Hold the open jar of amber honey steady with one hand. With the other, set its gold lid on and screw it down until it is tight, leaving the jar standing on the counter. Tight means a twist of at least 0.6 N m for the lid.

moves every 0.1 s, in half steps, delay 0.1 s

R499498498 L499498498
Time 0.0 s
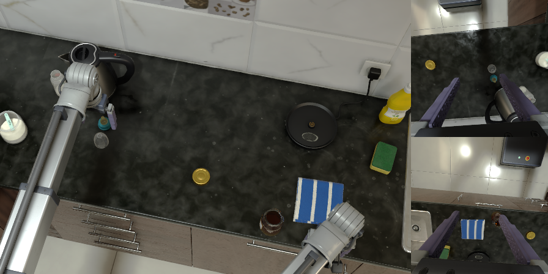C564 R576852343500600500402500521080e559789325 L427852433500600500402500521080e422789408

R492498502500508500500 L500498500500494500500
R483498506500520500500 L502498504500486500500
R467498510498538501500 L505498506498476501500
R453498513496554502500 L507498505496466500500
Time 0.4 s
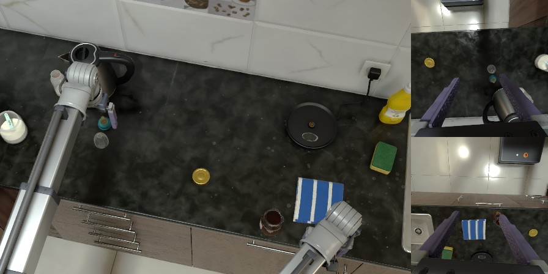C564 R574852344500600500405500530080e558789325 L428852433500600500401500515080e422789409

R441498512495562503500 L512498501493460499500
R434496511494564505500 L513496495488458499500
R427496510491564509500 L519496488486458498500
R422496510490564512500 L523494484483460497500
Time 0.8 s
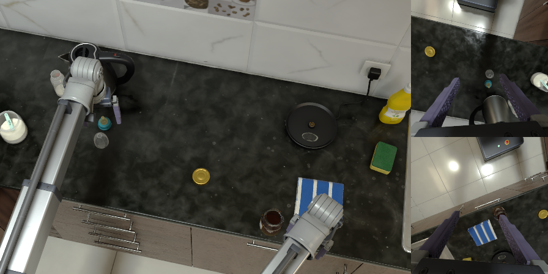C564 R562851347496600496426500567080e550789329 L430851433501600493401500487080e424789412

R413494515491564513500 L531492477481460494500
R406492518490564516500 L539490476478460493500
R401490526492562520500 L546486472477460489500
R398486534494560523500 L554482473475462486500
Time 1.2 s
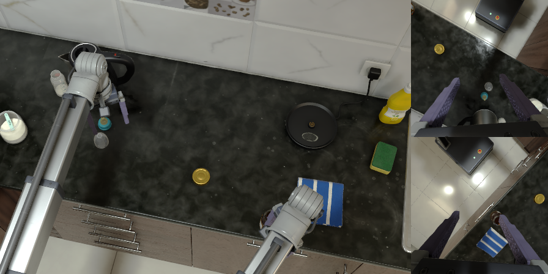C564 R542850351482598494467500594080e539789334 L439850429510597479410500456080e427789417

R396484543496560527500 L562478476474462484500
R397480552497560529500 L570472478472462480500
R397476563499558530500 L578466481471462479500
R402472572505556531500 L580460486472464476500
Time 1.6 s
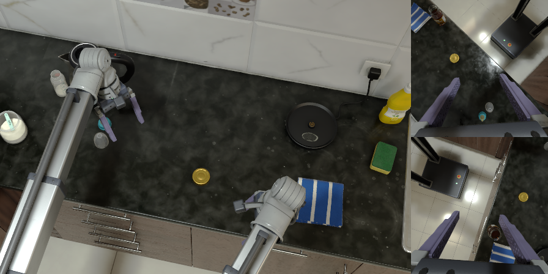C564 R521847361463593502508501600080e531789338 L453845424529590467425500434080e428789421

R413468580509554531500 L582456494475466472500
R421464587511552530500 L583450500476468470500
R429460594514550531500 L585444509477468469500
R439454601517550529500 L587438517477468467500
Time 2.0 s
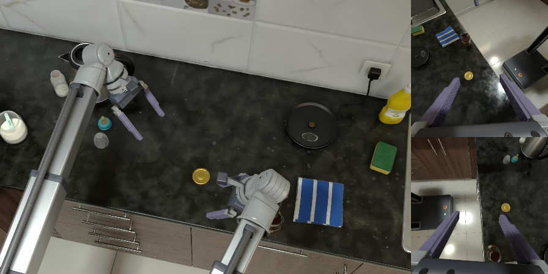C564 R504841378449583524543500590080e525789341 L470836425554575462443500418080e430789424

R450448606522550529500 L586430524477468464500
R461442609523550528500 L582422530480468461500
R475438609527548527500 L577416537483468457500
R485432608529548526500 L573410546483470457500
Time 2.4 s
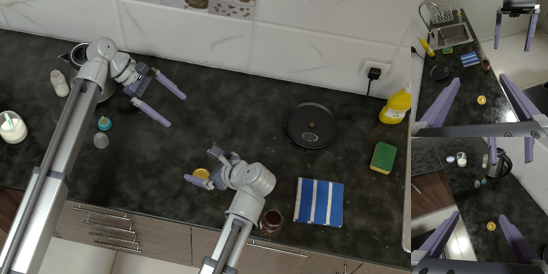C564 R496832397447569549568500574080e520789343 L485824430576556466459500409080e431789426

R498426606532548524500 L567404553485470454500
R510422600536548522500 L558400558487470453500
R517428583533542517500 L542408553490474458500
R519440560526532511500 L529424544494480467500
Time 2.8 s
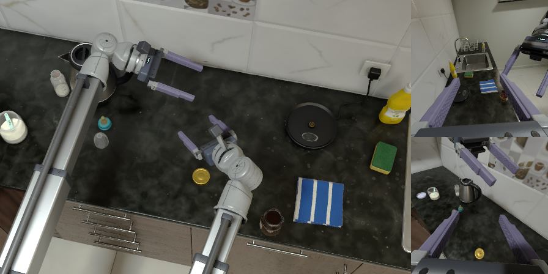C564 R496819418457548577588501548080e514789346 L498806441594527480479500402080e433789429

R516460537519520506500 L514450529498486479500
R507478514 L505474511
hold
hold
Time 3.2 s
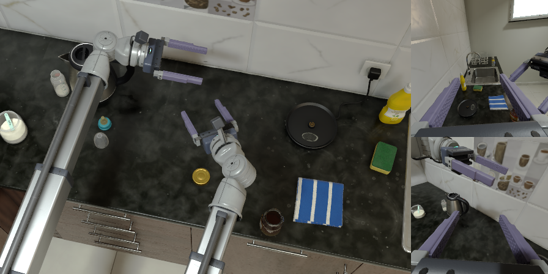C564 R498813425465538586593500538080e512789347 L501798446598514487487500401080e433789430

L499496498500500500500
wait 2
L498496496
R498496496
hold
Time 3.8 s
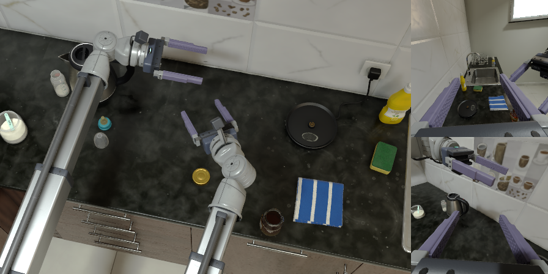C564 R498813425465538586593500538080e511789347 L501798446598514487487500401080e433789430

hold
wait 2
R499500498 L499500498
R499506498e500510500 L499506498e500510500
R499514498e500520500 L499514498e499520498
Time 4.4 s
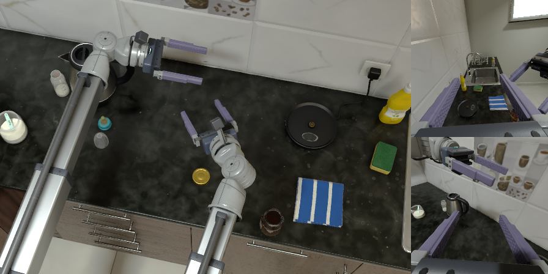C564 R498813425465538586593500538080e511789347 L501798446598514487487500401080e433789430

R499524498e499528498 L498524496e499528498
R499530498e499534498 L498530496e499534498
R499536498e499540498 L499536498e499540498
R499542498e500542500 L499540498e500542500
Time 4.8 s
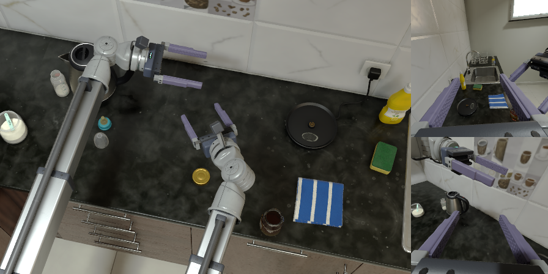C564 R498818425465538586593500538080e511794347 L501804446598514487487500401080e433794430

R499548498e498544501 L499546498e502544499
R499554498e498548501 L499554498e502548499
R499556498e498548501 L499556498e502548499
R499554498e498548501 L501554497e502548499
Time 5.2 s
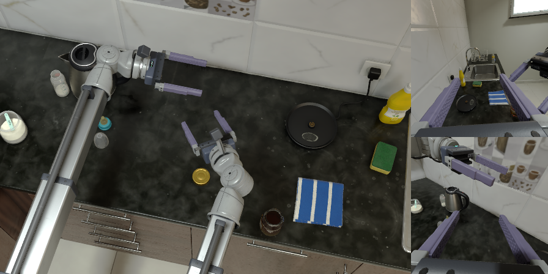C564 R498830425465539585593500538080e511805347 L501815446598515487487500401080e433805430

R499550498e500546500 L501550497e502546499
R498548496e499546498 L499548498500500496500e499546498
R500550496e499548498 L498548496e499548498
R501550497e500548500 L498548496e499548498
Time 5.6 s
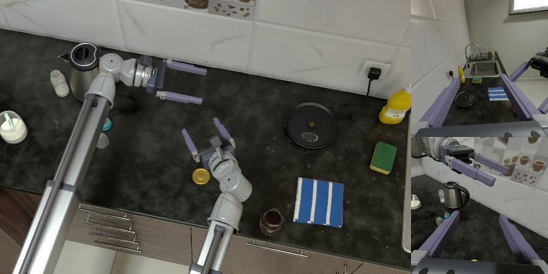C564 R498839425465539585593500538080e511813347 L501824446598515487487500401080e434813430

R499548498e500548500 L499548498e500548500
R499548498e498546501 L499548498e500546500
R499550498e498548501 L499550498e500548500
R499550498e498548501 L499550498e500548500
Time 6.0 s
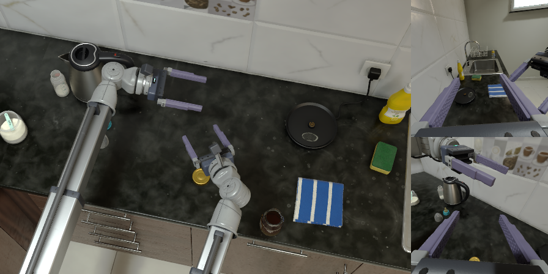C564 R498849425465539585593500538080e511823347 L501834446598515487487500401080e433823430

R499550498e498546501 L499550498e500546500
R499550498e498548501 L499552498e500548500
R499552498e498546501 L499552498e500546500
R499548498e500548500 L499548498e500548500
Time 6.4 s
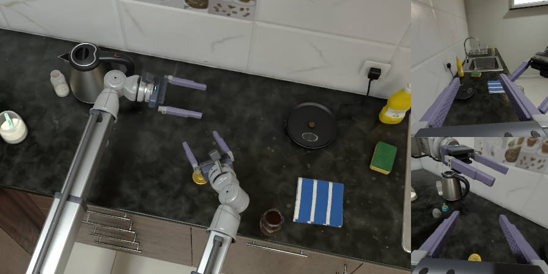C564 R498859425465539585593500538080e511833347 L501844446598516487487500401080e433833430

R499548498e500546500 L499548498e500546500
R499550498e500546500 L499550498e500546500
R499552498e498548501 L499552498e500548500
R499550498e498548501 L499550498e500548500
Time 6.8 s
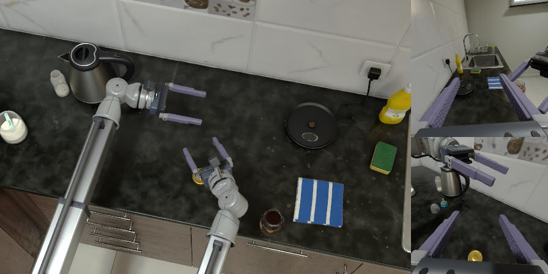C564 R498869425465539585593500538080e511843347 L501854446598516487487500401080e433843430

R499550498e500548500 L499550498e500548500
R499550498e500548500 L499550498e500548500
R499550498e500548500 L499550498e500548500
R499548498e499548498 L499548498e500548500
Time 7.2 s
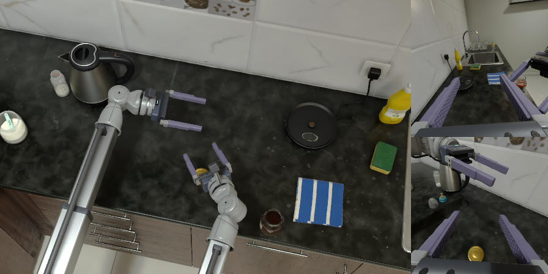C564 R498880425465539585593500538080e511855348 L501865446598516487487500401080e433855430

R499550498e499548498 L499550498e500548500
R501548497e499546498 L499548498e499546498
R499548498e499546498 L499548498e499546498
R499550498e498548501 L499550498e499548498
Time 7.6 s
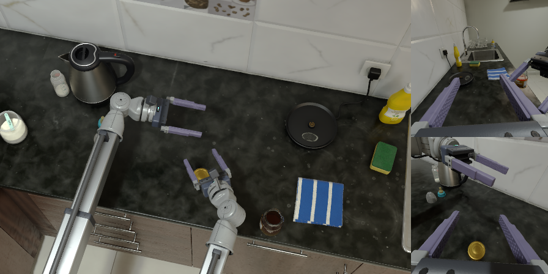C564 R498890425465539585593500538080e511865347 L501875446598515487487500401080e433865430

R499550498e498548501 L499550498e499548498
R499550498e500548500 L499550498e499548498
R499550498e500548500 L499548498e499548498
R499550498e500548500 L499550498e499548498
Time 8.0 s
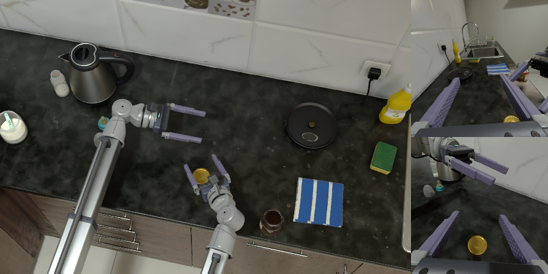C564 R498899425465539585593500538080e511873347 L501884446598515487487500401080e433873430

R499546498e499546498 L499548498e499546498
R499542498e499548498 L499544498e499548498
R499536498e501546497 L499536498e499546498
R499528498e501536497 L499528498e499536498
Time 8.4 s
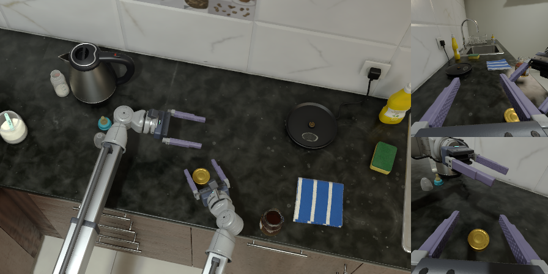C564 R498908425465538586593500538080e511883347 L501893446598514487487500401080e433883430

R501520497e499524498 L499518498e499524498
R501510497e500514500 L499510498e500514500
R499504498e500508500 L499504498e500508500
hold
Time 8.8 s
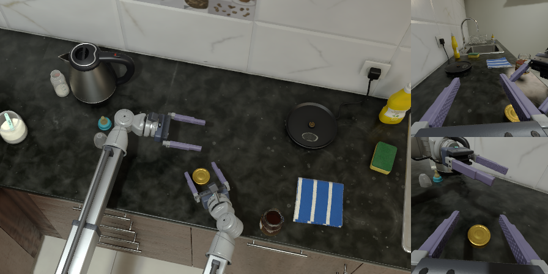C564 R498912424465537586593500538080e511888347 L501897446598514487487500401080e433888430

L499498498
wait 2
R501498502
R504498503
R504498504
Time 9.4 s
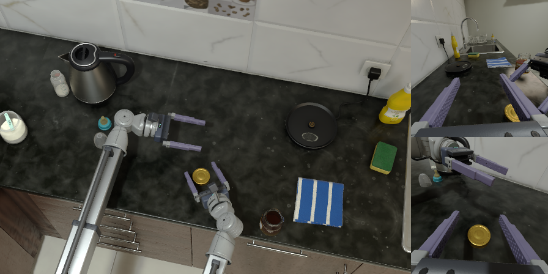C564 R498912425465538586593500538080e511889347 L501898446598514487487500401080e433889430

R504496504501502502500
hold
R500498500500500500500
R499498498
hold
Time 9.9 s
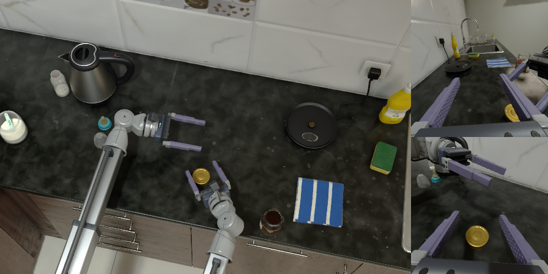C564 R499912426465538586593500537080e512889348 L501898446598514487487500401080e433889430

hold
R499502498 L499502498
R499514498e500518500 L499514498e500518500
R499532498e500534500 L499532498e500534500
R499548498e501544502 L499548498e500544500
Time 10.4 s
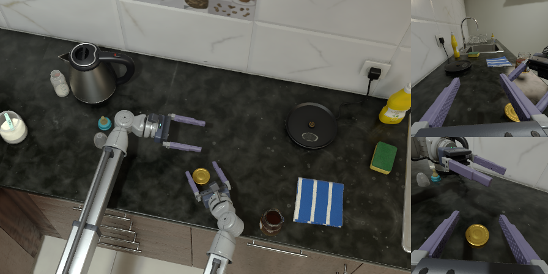C564 R499915426465537586593500537080e512890348 L501900446598514487487500401080e433890430

R500556500e499548503 L499556498e502548499
R500554500e499548503 L499554498e502548499
R499546498e500548500 L499546498e500548500
R499532498e501540497 L499532498e500540500
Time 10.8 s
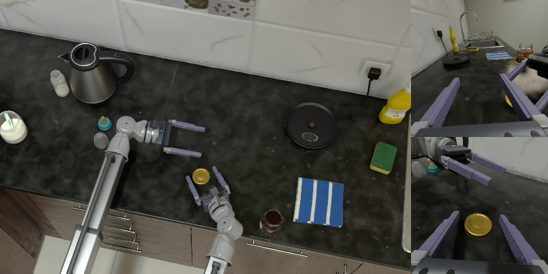C564 R499926426465538586593500537080e512902349 L501912446598515487487500401080e433902430

hold
hold
hold
hold
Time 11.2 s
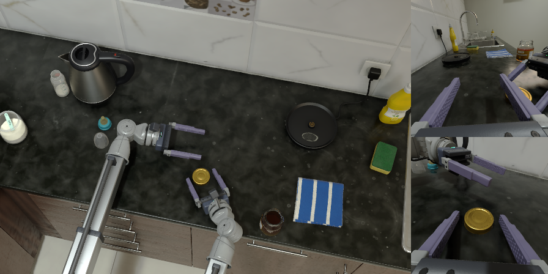C564 R499928426465537586593500537080e512905348 L501914446598514487487500401080e433905430

hold
R499498498500500500460
R499496498500500500460
R499496498500500500460
hold
R499498498500500500460
R499498498500500500460
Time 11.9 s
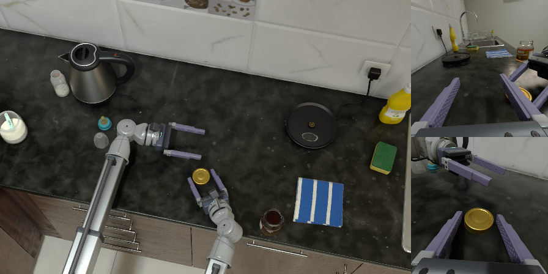C564 R499928426465537586593500537064e512905348 L501914446598514487487500401080e433905430

R499498498500500500460
R499498498500500500490
R499498498500500500490
R499498498500500500490
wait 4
R499496498 L500494500
R499486498e500488500 L500486500e500488500
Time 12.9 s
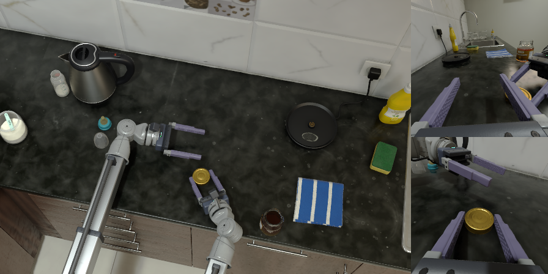C564 R499928426465537586593500537058e512905348 L501914446598514487487500401080e433905430

R499470498e500472500 L499470498e500472500
R499452498e500458500 L499452498e499458498
R499440498e501452497 L499440498e499452498
R500436500e501452497 L499436498e500452500
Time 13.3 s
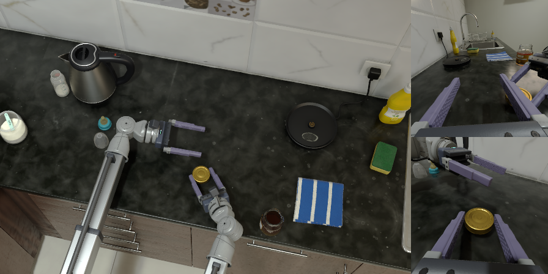C564 R499922426465537586593500537058e512900348 L501907446598513487487500401080e433900430

R500438500e501452497 L499438498e499452498
R499442498e500454500 L499444498e499454498
R499446498e500452500 L499446498e500452500
R499454498e501454502 L499454498e502454499
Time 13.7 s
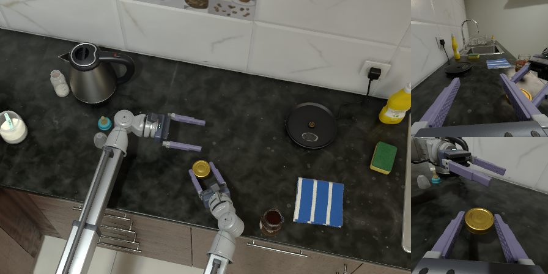C564 R499911426465536587593500537058e512890348 L501897446598512487487500401080e433890430

R499468498e499464503 L499468498e502464499
hold
hold
hold
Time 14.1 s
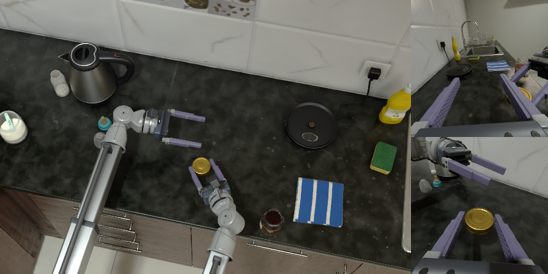C564 R499906426465537586593500537058e512883348 L501892446598514487487500401080e433883430

hold
hold
R518490495503494501500 L504502487501504502500
R540484491507488501500 L511510470501508506500
R568478484509480504500 L524520450501514511500
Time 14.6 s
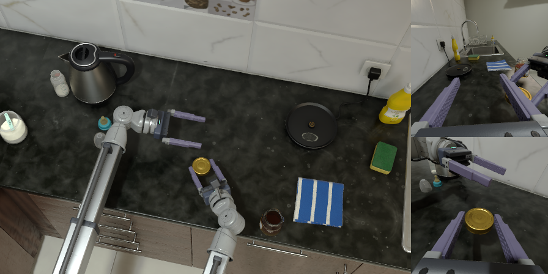C564 R501906425463536586592500539058e517883348 L501892445598515485485500401080e435883429

R584474475512474505500 L532526435503518514500
R592474469510470506500 L540532424504522516500
R595478466509470504500 L546536418506522517500
R591482463506472504500 L552536417506520517500
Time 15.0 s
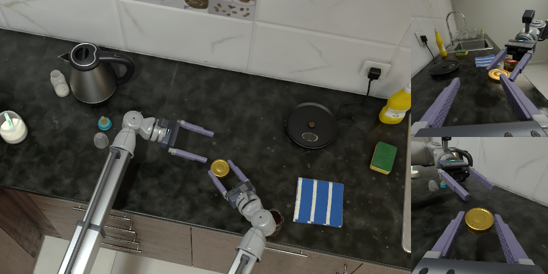C564 R516902421449530581585500553058e535883349 L507897434594523475474500403080e441883425

R588484462506474504500 L556536416506520517500
R586488461504476503500 L559536417507518519500
R584492462501476502500 L559538418507518519500
R581496461501478502500 L560536420509516518500
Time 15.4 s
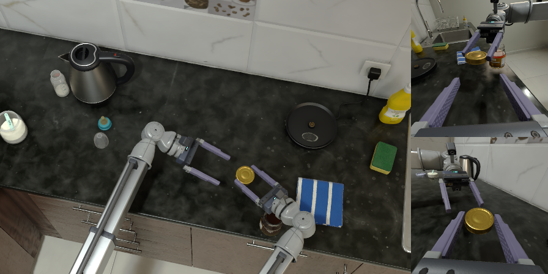C564 R534899414435526571574500568058e560883350 L519905417586535464461500408080e455883416

R579496460500478500500 L562536424508516516500
R577498461500480500500 L564534423509516518500
R571500464499480498500 L561532426508514516500
R558502468499484498500 L551526441509510513500
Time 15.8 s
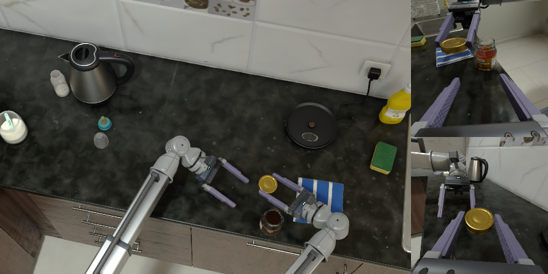C564 R551899406425525560562500578058e581883350 L532913401577548457451500413080e472883406

R544500476499488498500 L536518457507508510500
R521498487 L518508478
hold
L497498499
